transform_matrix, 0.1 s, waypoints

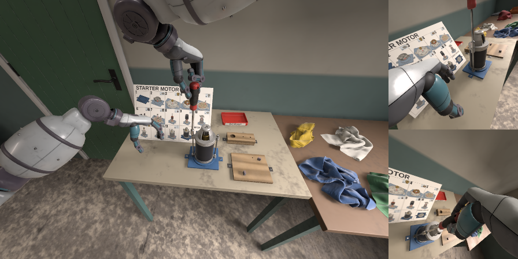R 648 54 371, -11 -20 -97, 79 -62 4, 11, tips 23 37 152, 25 82 155, 9 55 79. L 617 244 126, -18 -25 -95, -81 58 0, 84, tips 22 -6 153, 34 -110 155, 9 -110 154. Base. Camera 205 8 610, 73 7 -68, 9 -100 0
right matrix: 0.609 0.786 -0.106 0.648 0.762 -0.617 -0.196 0.054 -0.220 0.039 -0.975 0.371; gripper: 0.011; thumb: 0.023 0.037 0.152; index: 0.025 0.082 0.155; middle: 0.009 0.055 0.079
left matrix: -0.554 -0.813 -0.181 0.617 -0.773 0.583 -0.252 0.244 0.311 0.000 -0.951 0.126; gripper: 0.084; thumb: 0.022 -0.006 0.153; index: 0.034 -0.110 0.155; middle: 0.009 -0.110 0.154
base: 0.000 0.000 0.000

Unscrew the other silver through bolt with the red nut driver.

right matrix: -0.094 0.994 0.060 0.648 0.973 0.104 -0.206 0.053 -0.211 0.039 -0.977 0.369; gripper: 0.000; thumb: 0.028 0.078 0.135; index: 0.031 0.040 0.135; middle: 0.009 0.055 0.080
left matrix: -0.552 -0.813 -0.183 0.619 -0.775 0.582 -0.247 0.244 0.308 0.005 -0.952 0.126; gripper: 0.085; thumb: 0.022 -0.005 0.153; middle: 0.009 -0.111 0.154
